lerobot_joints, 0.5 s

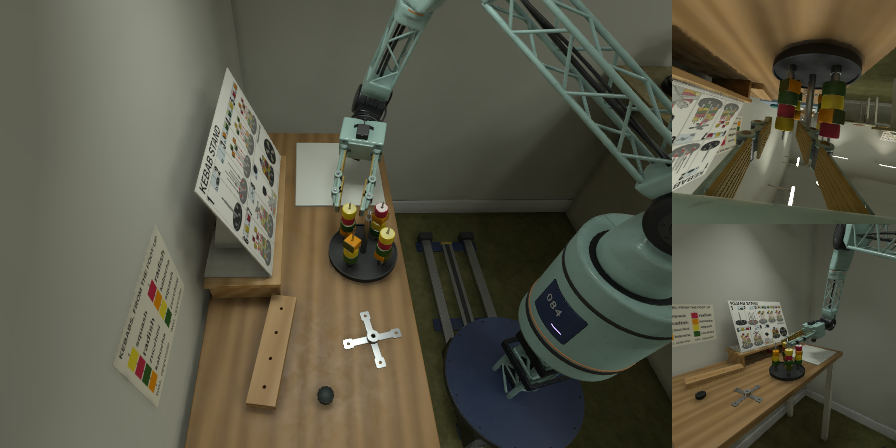R joints 58 59 104 55 86 14, 572 -350 144, 41 88 -24, -91 42 0, 50. Torso joints 158. Base. Camera 821 286 874, -20 -61 -77, -96 26 5
{"j1.pos": 58.1, "j2.pos": 59.2, "j3.pos": 103.6, "j4.pos": 54.6, "j5.pos": 86.0, "j6.pos": 14.4, "grip.pos": 28, "t1.pos": 157.7, "forward.pos": 0.0, "left.pos": 0.0, "turn_left.pos": 0.0}

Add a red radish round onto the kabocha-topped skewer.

{"j1.pos": 59.6, "j2.pos": 58.8, "j3.pos": 103.0, "j4.pos": 54.3, "j5.pos": 86.4, "j6.pos": 15.1, "grip.pos": 28, "t1.pos": 157.7, "forward.pos": 0.1, "left.pos": 0.1, "turn_left.pos": 0.0}
